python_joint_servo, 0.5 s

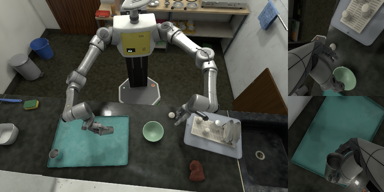R joints 59 44 -22 63 -117 103 -64, 746 -257 174, 18 71 -68, -8 -67 -73, 50, tips 13 17 134, 26 84 135, 6 83 135, -11 47 60. L joints 88 50 -82 50 -64 92 -24, 750 212 225, 34 -58 -74, 69 -38 62, 72, tips 11 -7 134, 26 -95 136, 7 -95 136, -11 -43 71. Torso joints 702. Base. Camera 1092 -23 1137, -51 4 -86, 9 100 -1
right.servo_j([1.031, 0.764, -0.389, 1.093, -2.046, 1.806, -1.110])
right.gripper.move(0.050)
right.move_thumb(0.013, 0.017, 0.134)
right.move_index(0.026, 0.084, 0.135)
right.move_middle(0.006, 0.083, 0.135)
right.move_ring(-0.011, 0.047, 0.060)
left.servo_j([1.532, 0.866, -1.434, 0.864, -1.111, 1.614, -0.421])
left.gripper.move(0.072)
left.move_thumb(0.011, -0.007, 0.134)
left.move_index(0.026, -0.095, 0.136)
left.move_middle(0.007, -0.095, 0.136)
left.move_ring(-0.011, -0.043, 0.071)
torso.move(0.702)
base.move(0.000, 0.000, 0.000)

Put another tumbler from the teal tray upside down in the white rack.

right.servo_j([1.024, 0.568, -0.302, 0.989, -1.882, 1.736, -0.953])
right.gripper.move(0.035)
right.move_thumb(0.015, 0.053, 0.124)
right.move_index(0.023, 0.065, 0.132)
right.move_middle(0.006, 0.066, 0.130)
right.move_ring(-0.011, 0.046, 0.061)
left.servo_j([1.477, 0.810, -1.353, 0.877, -1.021, 1.538, -0.395])
left.move_thumb(0.012, -0.007, 0.134)
